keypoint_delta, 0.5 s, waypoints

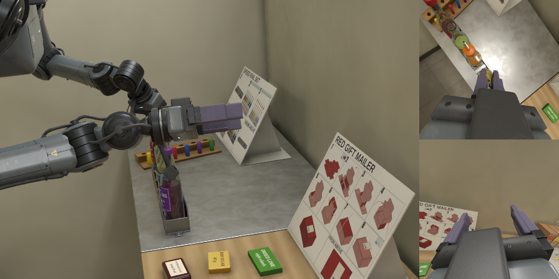R 19 324 1075, 100 -3 4, 2 -47 -88, 94. L -189 525 1723, 31 85 43, 81 0 -58, 14. Base. Camera 788, -3 32 95, 100 9 0

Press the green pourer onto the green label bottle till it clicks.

R500500500 L500456508511501494491501508 B500500500
